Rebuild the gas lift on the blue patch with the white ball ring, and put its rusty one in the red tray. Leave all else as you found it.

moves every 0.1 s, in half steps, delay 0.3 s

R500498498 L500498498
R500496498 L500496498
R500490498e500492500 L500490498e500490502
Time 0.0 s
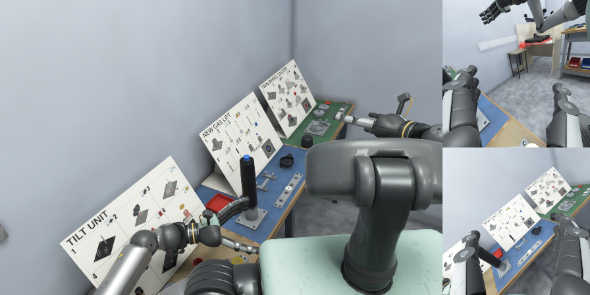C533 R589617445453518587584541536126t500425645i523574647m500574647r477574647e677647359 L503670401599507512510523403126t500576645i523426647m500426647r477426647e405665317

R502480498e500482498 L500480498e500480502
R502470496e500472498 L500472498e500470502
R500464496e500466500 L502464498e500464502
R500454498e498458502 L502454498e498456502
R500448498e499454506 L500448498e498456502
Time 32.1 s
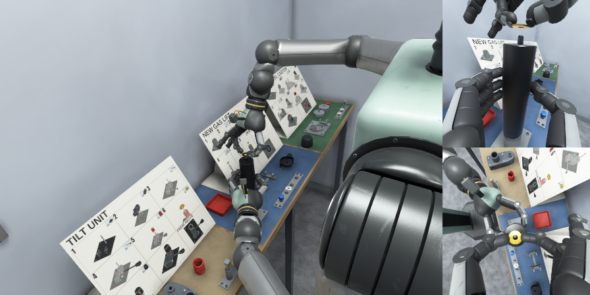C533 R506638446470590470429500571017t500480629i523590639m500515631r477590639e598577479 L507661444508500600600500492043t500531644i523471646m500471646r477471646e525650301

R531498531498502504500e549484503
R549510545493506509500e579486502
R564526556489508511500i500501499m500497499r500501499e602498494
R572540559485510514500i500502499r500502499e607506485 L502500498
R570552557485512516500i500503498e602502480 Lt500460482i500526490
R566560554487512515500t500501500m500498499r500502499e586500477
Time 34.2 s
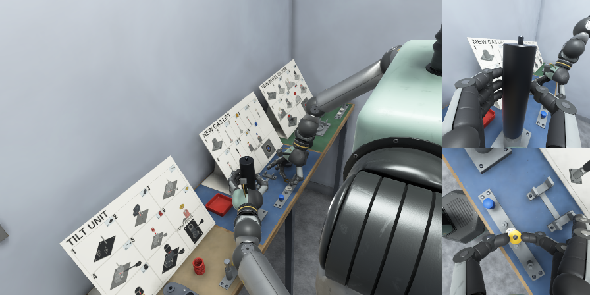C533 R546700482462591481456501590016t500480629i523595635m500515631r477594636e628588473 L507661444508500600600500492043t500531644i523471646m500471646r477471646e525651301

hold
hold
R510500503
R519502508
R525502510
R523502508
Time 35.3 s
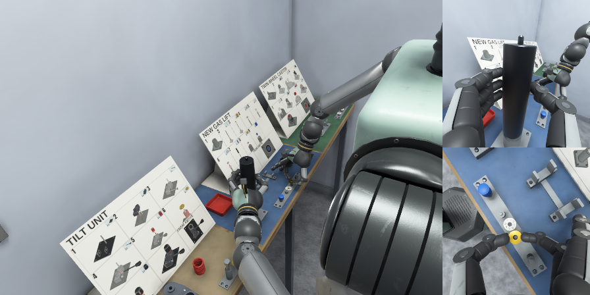C533 R551703484462591481456500590016t500480629i523595635m500515631r477594636e630588473 L507661444508500600600500492043t500531644i523471646m500471646r477471646e525651301

R500500498t500499500m500501500r500499500
hold
Rt500498500m500502500
Rt500496500i500503497m500505500r500505497
Ri500505496m500506500r500507495
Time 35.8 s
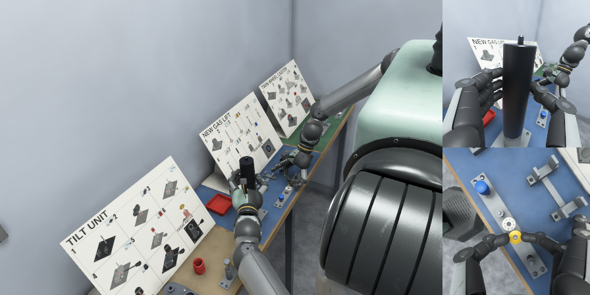C533 R551705484462591481456500590017t500480629i523595635m500515631r477595636e629589473 L507661444508500600600500492043t500531644i523471646m500471646r477471646e525651301

Rt500499500i500506495r500506495
Ri500505496r500504497
Rr500503498
Rm500500499r500502499
R502490498i500501499
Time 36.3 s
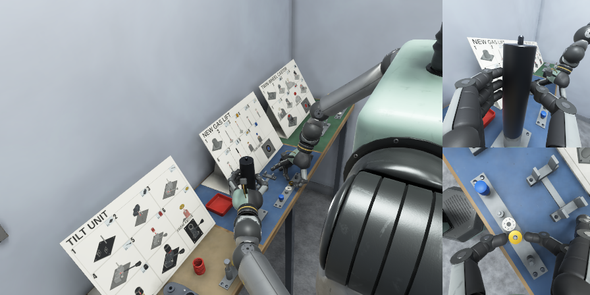C533 R551705484462591481456500590026t500477629i523599632m500521631r477599632e629589473 L507661444508500600600500492043t500531644i523471646m500471646r477471646e525651301

R502478498
R500464498
R500456498
R500460498
R500472496
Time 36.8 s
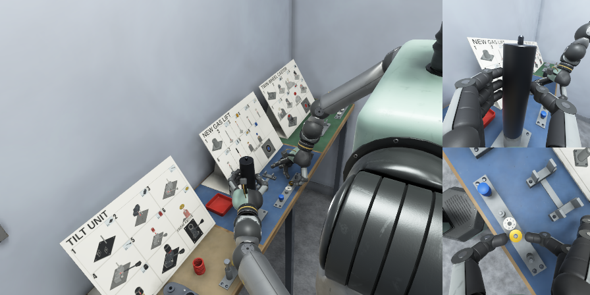C533 R551702484462591481456500590026t500478629i523602629m500521630r477602630e630588473 L507661444508500600600500492043t500531644i523471646m500471646r477471646e525651301

R500486498
R500494498
hold
hold
R500488496t500498500m500501500
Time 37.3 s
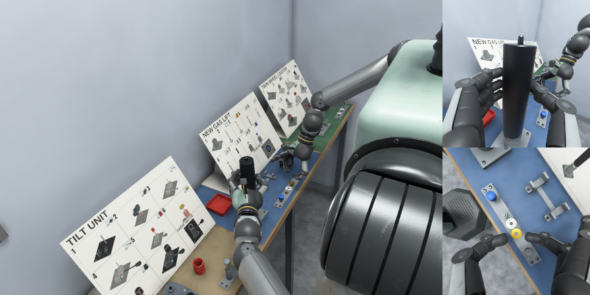C533 R551695484462591481456500590026t500478629i523602629m500521630r477602630e633584473 L507661444508500600600500492043t500531644i523471646m500471646r477471646e525651301

R497476494500500502500
R490460485498498504500m500501500
R483446472497496506500
R474432462495496511500
R467422455493494513500
R467418453491494513500 L500494498
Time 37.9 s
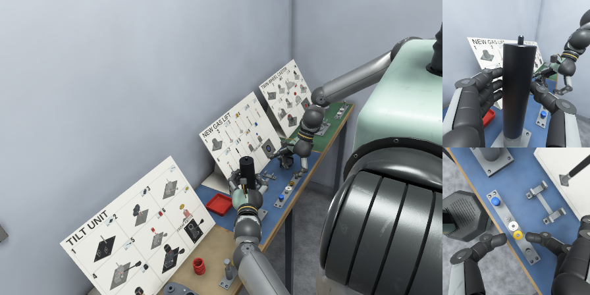C533 R549689482461590480455500589028t500476629i523602629m500522630r477602630e635582473 L507661444508500600600500492043t500531644i523471646m500471646r477471646e525651301

R467418453491494513500 L500486498
R467416453491494513500 L500476498
R467414455491494513500 L502468496
R468412461491490513500 L502462496
R469410469491484513500 L500456498
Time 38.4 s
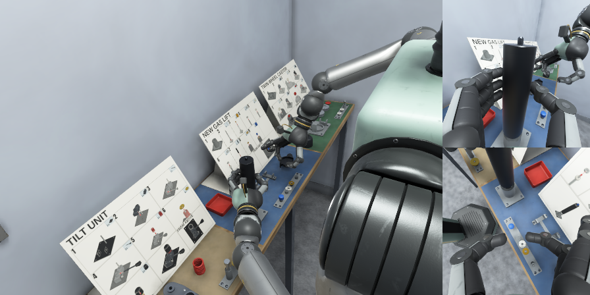C533 R540668470452583473451500587029t500476629i523602629m500522630r477602630e640575472 L507660444508501600600500492043t500531644i523471646m500471646r477471646e525651300

R470408479491480511500 L500454498e490496501
R470410485491478511500 L500456498
R473420491493480511500 L500456498
R479434492495484509500 L502458498
R489454493496490504500 L502464496
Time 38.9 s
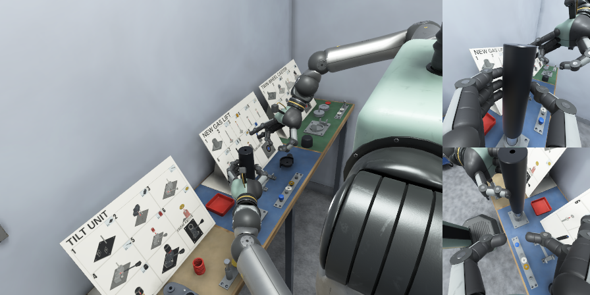C533 R531643463447575460440500580029t500476629i523602629m500522630r477602630e640571472 L507650443508501600600500492043t500531644i523471646m500471646r477471646e525650300

R497470494 L502472496
R502484496
hold
L500496498
hold
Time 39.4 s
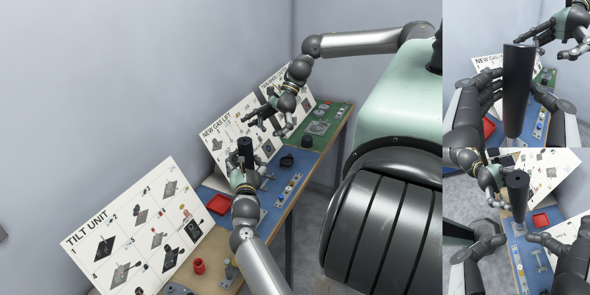C533 R527630461448571452432500574029t500476629i523602629m500522630r477602630e637571473 L507641444508500600600500492043t500531644i523471646m500471646r477471646e524650300

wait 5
R502498496
hold
hold
R500498496 L502494496
L504490496
L504482496
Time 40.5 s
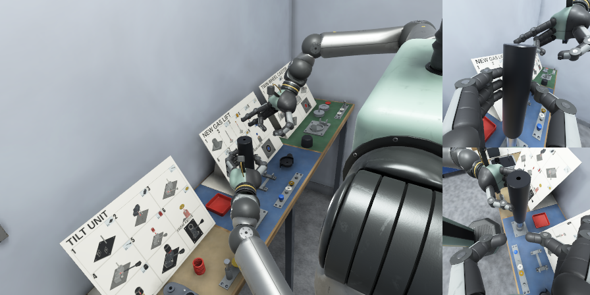C533 R527630461448570452432500574029t500476629i523602629m500522630r477602630e637571473 L507641444508500600600500492043t500531644i523471646m500471646r477471646e524650300

L502472496
L502458498
L502446498
L500440496
L500438496
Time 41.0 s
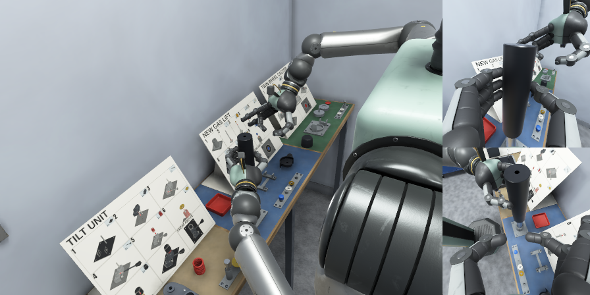C533 R527630461448571452432500574029t500476629i523602629m500522630r477602630e637571473 L507637443508500600600500492043t500531644i523471646m500471646r477471646e524650300

L502438496
L502440498
L502440498
L500438496
L497434486
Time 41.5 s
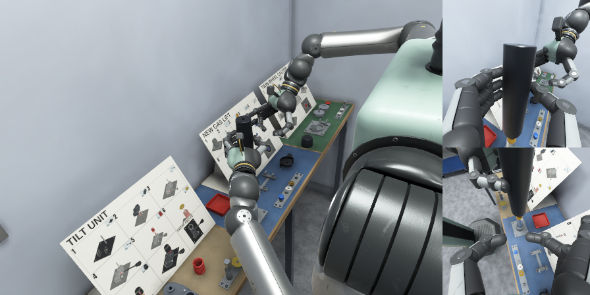C533 R527630461448571452432500574029t500476629i523602629m500522630r477602630e637571473 L507622443508500600600500492043t500531644i523471646m500471646r477471646e522650303

L489434473
R495500492504500498500 L476456442
R487500487507500493500e477502508 L463482413
R472504477511498489500e453506517 L456498400
R459508470516496482500 L456498400
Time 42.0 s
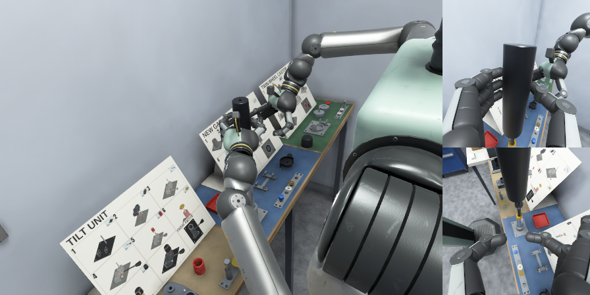C533 R527630461448571452432500574029t500476629i523602629m500522630r477602630e637571473 L505606440508500600600500492043t500531644i523471646m500471646r477471646e517648307

R446512467522496478500 L461500411
R442514466524496477500 L466498427
R448514463522496480500e389504513 L479498448
R456514462518498484500e402488508 L489496467
R466520461511500491500e428486503 L496496484
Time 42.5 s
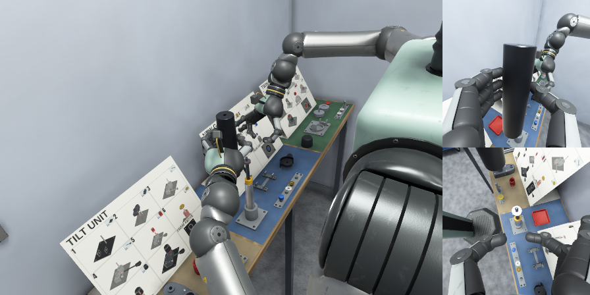C533 R517633455460583462430500572029t500476629i523602629m500522630r477602630e622573478 L494605416508500600600500492043t500531644i523471646m500471646r477471646e509647287

R474524460e454494501
R485522473500500500500 Le494498499
R495518486
R499510494 L502498498
R502504496
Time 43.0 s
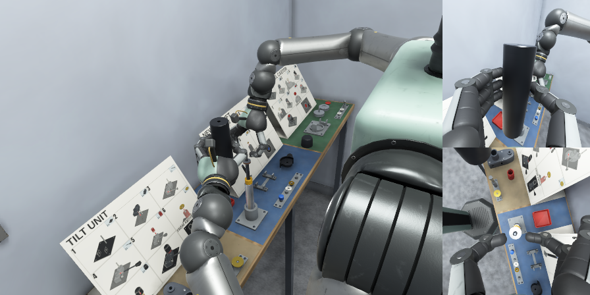C533 R506639446470591470429500571029t500476629i523602629m500522630r477602630e601572480 L491605410508500600600500492043t500531644i523471646m500471646r477471646e508645279

hold
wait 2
R502504500
R504510502
R504510502
R502510500
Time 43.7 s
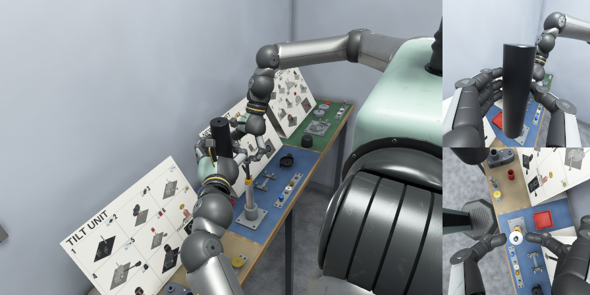C533 R506641446470591470429500571029t500476629i523602629m500522630r477602630e599573480 L491605410508500600600500492043t500531644i523471646m500471646r477471646e508644278

hold
R502500498
Rt500503500m500498500
Rt500506500m500495500
Rm500492500
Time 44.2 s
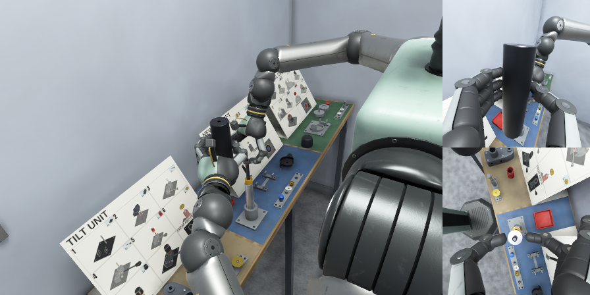C533 R506644446470591470429500571029t500476629i523602629m500522630r477602630e600574480 L491605410508500600600500492043t500531644i523471646m500471646r477471646e508644278

Rm500495500
Rt500503500m500495500
Rt500498500m500499500
Rt500500498i500498502m500497498r500499500
Ri500494505m500497498r500497503
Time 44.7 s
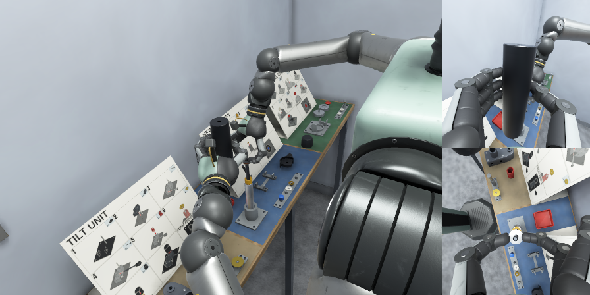C533 R506644446470591470429500571017t500481629i523602629m500516631r477602630e600574480 L491605410508500600600500492043t500531644i523471646m500471646r477471646e508644278

Rt500502499i500494505m500496499r500496503
Ri500494505r500497502
Rt500502500i500494505r500497502
R502488498t500502500i500494504m500498500r500495504
R502478498t500502500i500497502m500498500r500494504
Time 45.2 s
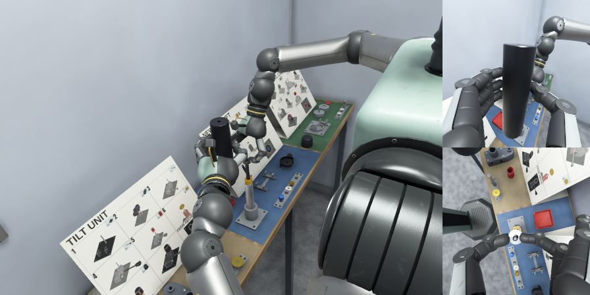C533 R506644446470591470429500571013t500481628i523597634m500512629r477597634e600574480 L491605410508500600600500492043t500531644i523471646m500471646r477471646e508644278

R502468498t500503499
R502472496t500501500i500511491m500502501r500510492
Rm500502501
Rt500502500i500506495m500499500r500507494
R500498498t500501501i500504497m500501501r500503497
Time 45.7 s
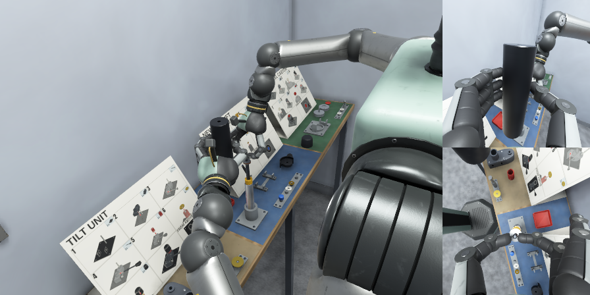C533 R506639446470591470429500571008t500483628i523592637m500510629r477591638e600573480 L491605410508500600600500492043t500531644i523471646m500471646r477471646e508644278

R502498498t500498501m500506501
Rt500494501m500509501
Rt500492500m500510500
Rm500507500
hold
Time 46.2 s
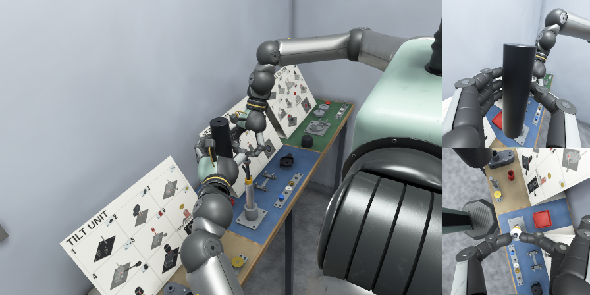C533 R506639446470591470429500571012t500483629i523603629m500514631r477602630e600572480 L491605410508500600600500492043t500531644i523471646m500471646r477471646e508644278

hold
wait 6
R500500496
R500506496
R500510496
R500512496
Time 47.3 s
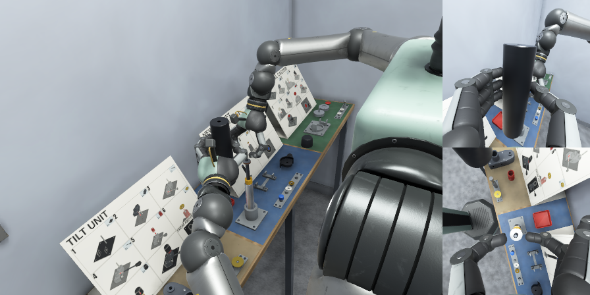C533 R506639446470591470429500571028t500476629i523603629m500522631r477602629e600572480 L491605410508500600600500492043t500531644i523471646m500471646r477471646e508644278

R502508496
hold
R502498498
hold
hold
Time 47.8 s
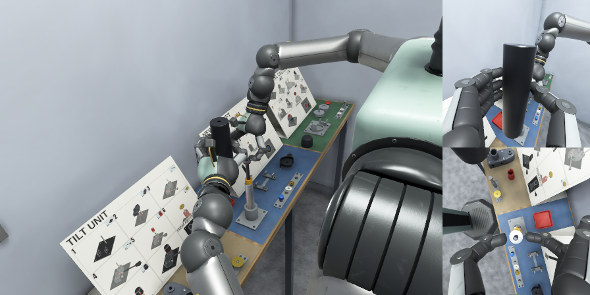C533 R506641446470591470429500571028t500476629i523603629m500522631r477602629e599573480 L491605410508500600600500492043t500531644i523471646m500471646r477471646e508644278

hold
R502504498
R502510500
R502512500
R502510500
R502506498
hold
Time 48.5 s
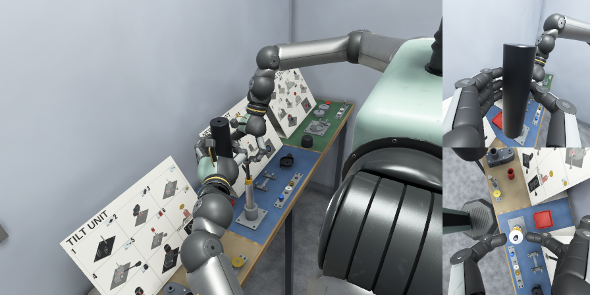C533 R506642446470591470429500571028t500476629i523603629m500522631r477602629e600574480 L491605410508500600600500492043t500531644i523471646m500471646r477471646e508644278

R502498498
Rt500503500m500498500
Rt500506500m500495500
Rm500495500
Rm500495500
Rt500503500m500495500
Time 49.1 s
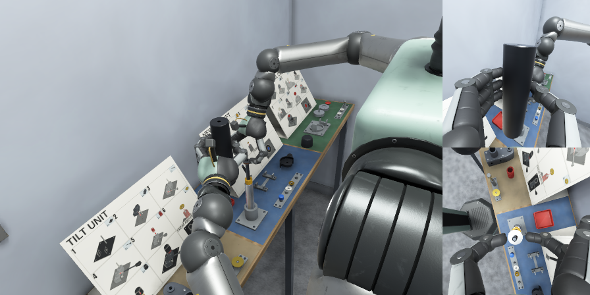C533 R506644446470591470429500571027t500477629i523603629m500522631r477602629e600575480 L491605410508500600600500492043t500531644i523471646m500471646r477471646e508644278

Rm500495500
Rt500499499m500498499
Rt500500498i500497503m500496497r500496504
Rt500501498i500495504r500495505
Rt500503499i500494505m500496499r500494505
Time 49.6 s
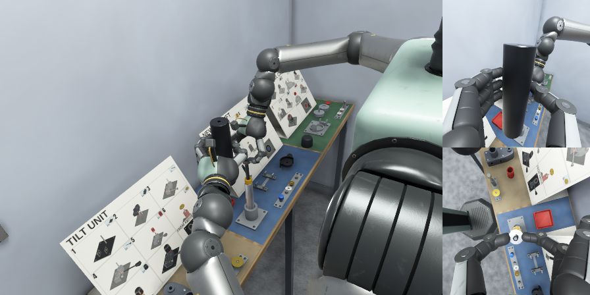C533 R506644446470591470429500571017t500481630i523603629m500516632r477602629e600574480 L491605410508500600600500492043t500531644i523471646m500471646r477471646e508644278

R500496498i500495504
R502488498i500494504r500497502
R502478498r500496503
R502468498i500495503m500496498r500495503
R502464498i500496503
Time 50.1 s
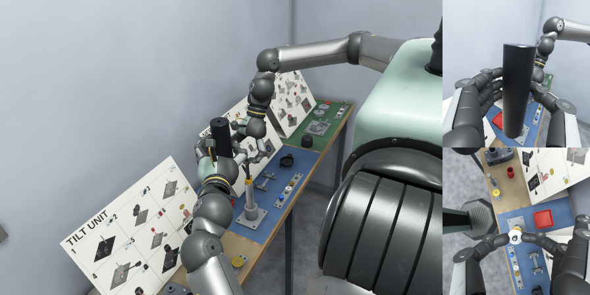C533 R506644446470591470429500571017t500480629i523597634m500515631r477596635e600574480 L491605410508500600600500492043t500531644i523471646m500471646r477471646e508644278

R513468509r500497502 Lt500460483r500526491
R526478517
R528486519
R524492516
R513496507
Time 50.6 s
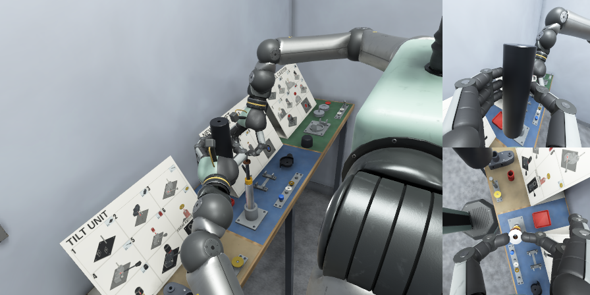C533 R507637447470591470429500571017t500481629i523590639m500515631r477590638e601572480 L491605410508500600600500492043t500531644i523471646m500471646r477471646e508644278

hold
hold
hold
R502498498
hold
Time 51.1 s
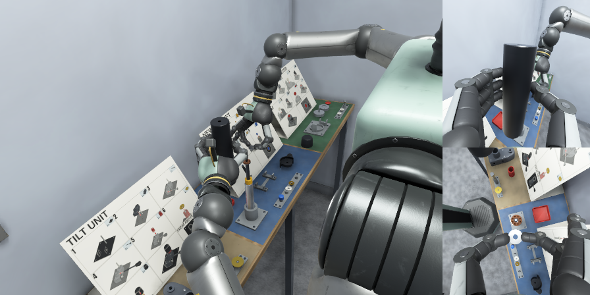C533 R512635451470590470429500571017t500481629i523589640m500515631r477590639e606571480 L491605410508500600600500492043t500531644i523472646m500471646r477471646e508644278

hold
hold
R506494503r500499500
R514494515t500502499i500501499m500497498r500500499
R529498529498502502500i500502498r500502499
R544508542494504505500i500503498
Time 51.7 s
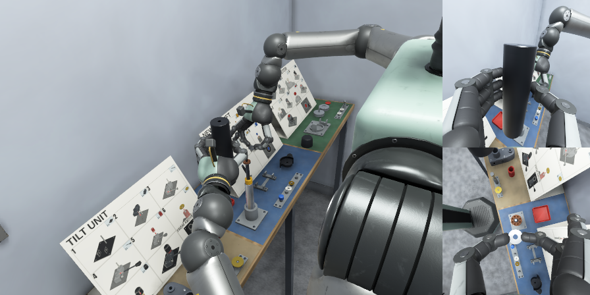C533 R512635451470591470429500571017t500481629i523589640m500515631r477590639e606571480 L491605410508500600600500492043t500531644i523472646m500471646r477471646e507644278

R557524550491506509500i500503498r500503499
R566538556489508513500i500503498r500502499
R568548555489508513500r500502498
R568552553489508513500r500504497
R563558550491504511500i500501499
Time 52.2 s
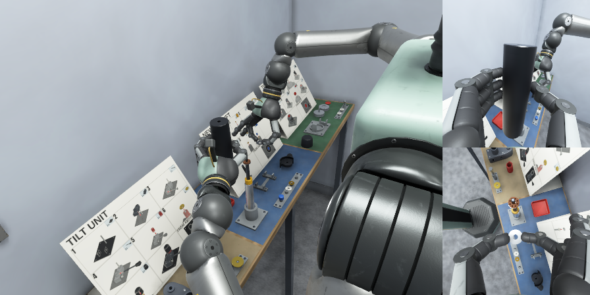C533 R521637460466588467431500573017t500481629i523592638m500515631r477592637e619571479 L491605410508500600600500492043t500531644i523472646m500471646r477471646e507644278

R557564546496496504500
R548572541504488498500
R542576536509482493500e475512509
R539580532511478491500
R537580532511478491500
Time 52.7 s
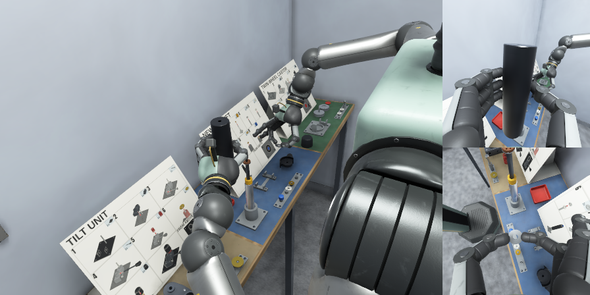C533 R538653475457581462434500575017t500481629i523593636m500515631r477596635e636572474 L492605410508500600600500492043t500531644i523472646m500471646r477471646e507644278

R539586530511478491500
R537584530513478493500
R533586525511482493500
R526586519509486493500
R513580511506492495500
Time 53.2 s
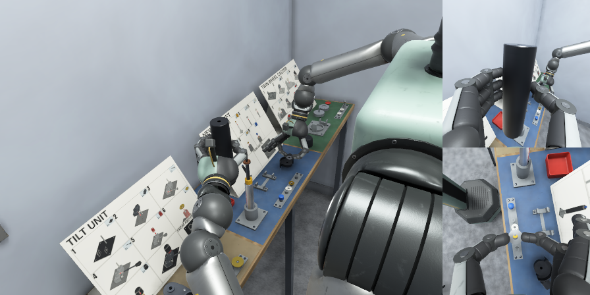C533 R550675484470587461420500561017t500481629i523594636m500515631r477597634e627577476 L491605410508500600600500492043t500531644i523472646m500471646r477471646e507645279

R506568501
R502548498
R502526496
R500510496
hold
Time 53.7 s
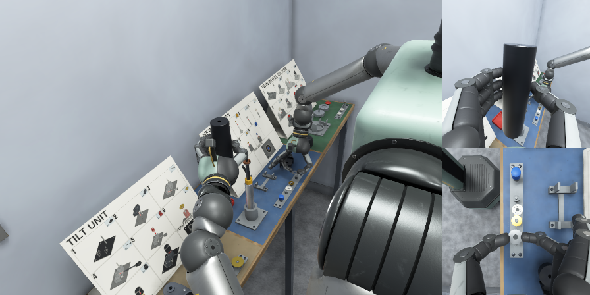C533 R555698489479591463414501551017t500481629i523594636m500515631r477597634e617586476 L491605410508500600600500492043t500531644i523472646m500471646r477471646e507645278

hold
hold
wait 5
R507498507
R512500517
R514502521
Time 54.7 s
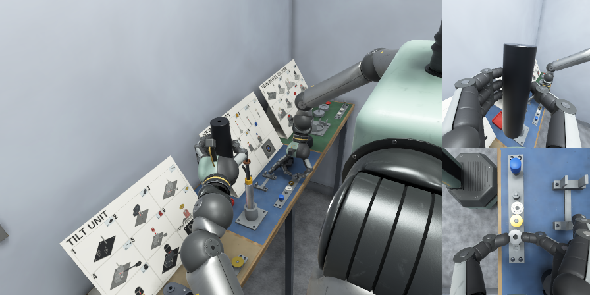C533 R555702489478591464414500552017t500481629i523594636m500515631r477597634e615588476 L491605410508500600600500492043t500531644i523472646m500471646r477471646e507645278

R514504519
R509504509
R504504500
R502506498
R500506498t500501499i500501500m500498499
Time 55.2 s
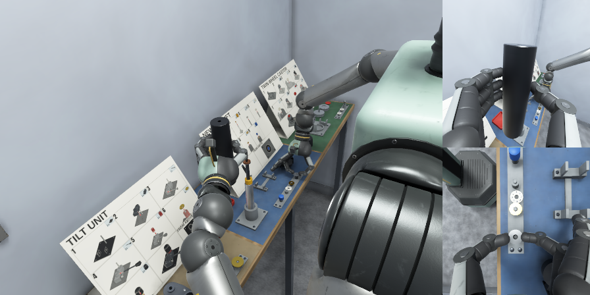C533 R558703494478591464414500552017t500481629i523594636m500515631r477597634e614589476 L491605410508500600600500492043t500531644i523472646m500471646r477471646e507645278

R500504498t500501500m500499500
Rt500499500i500499500m500501500
Ri500499500
Rt500498500m500502500
Rt500498500m500502500
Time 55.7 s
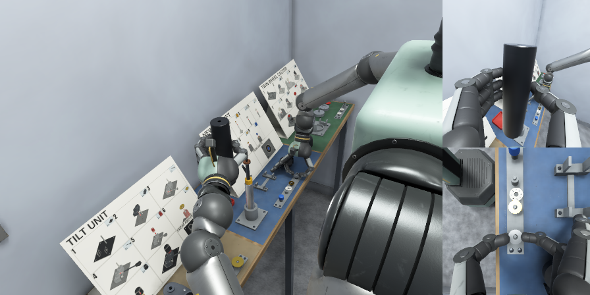C533 R558704494478591464414500552017t500481629i523595635m500515631r477597634e612590476 L491605410508500600600500492043t500531644i523472646m500471646r477471646e507645278

Rt500496500i500502499m500505500r500501499
Rt500496500i500505497m500505500r500503497
Rt500498500i500506496r500504496
Ri500505496r500504497
Rr500505495
Ri500502498r500504496
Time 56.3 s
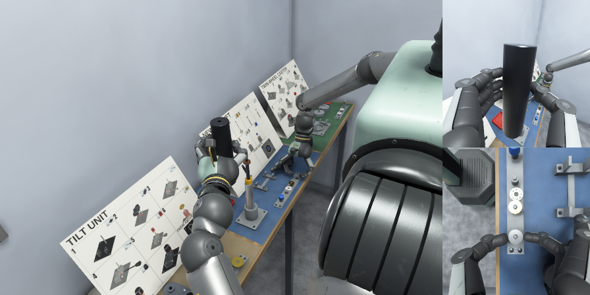C533 R558704494478591464414500552025t500477629i523597634m500520631r477597634e612590476 L491605410508500600600500492043t500531644i523472646m500471646r477471646e507645278

R502496496r500503497
R502488496
R502478498i500502498
R500464498i500503497r500501499
R500456498
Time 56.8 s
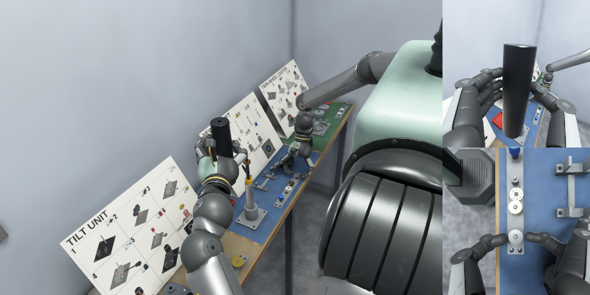C533 R558704494478591464414500552027t500476629i523601631m500522631r477601630e613590476 L491605410508500600600500492043t500531644i523472646m500471646r477471646e507645278

R500460496e509476505
R502472496
R500484498
hold
hold
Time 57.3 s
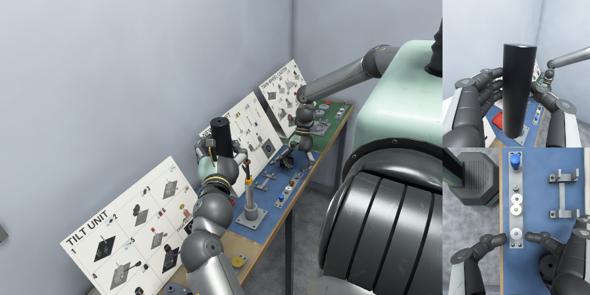C533 R558696494478591464414500552028t500476629i523600631m500522631r477602629e617585477 L491605410508500600600500492043t500531644i523472646m500471646r477471646e507645278

hold
Rm500501500
Rt500494506m500506505
Rt500478515m500522514
Rt500465517m500540516
Rt500457510m500543509
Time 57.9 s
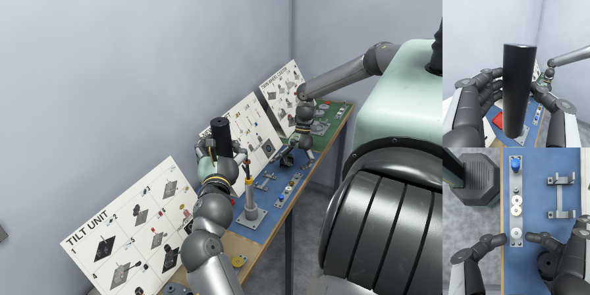C533 R558695494478591464414500552028t500476629i523600631m500522631r477602629e617584477 L491605410508500600600500492043t500531644i523472646m500471646r477471646e507644278

Rt500468502m500530501
Rt500480498
hold
hold
R502486496t500501500i500502498m500499500
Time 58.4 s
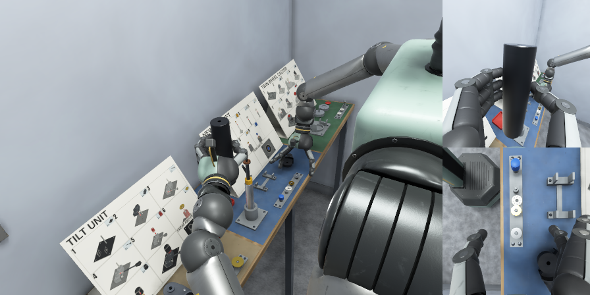C533 R558695494478591464414500552119t500433647i523600631m500570648r477602629e617584477 L491605410508500600600500492043t500531644i523472646m500471646r477471646e507644278

R500474496t500505500m500495500
R493460489498502502500t500508500m500492500
R488454479498506502500t500510499m500490499
R483454474496510502500t500510499m500490499
R479456468496512504500t500508499m500490499
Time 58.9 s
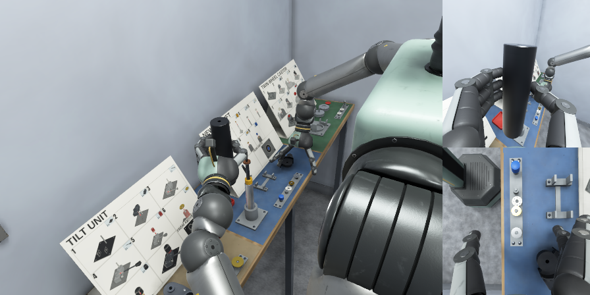C533 R558692494478591464414500552126t500427646i523600632m500571647r477602629e618583477 L491605410508500600600500492043t500531644i523472646m500471646r477471646e507644278

R476456466494512505500t500507500m500490500
R479456468494512505500t500506500m500489501
R477458468494514505500t500507500m500489501
R478458466496514504500t500507500m500489500
R478458466496512504500t500508500m500489500
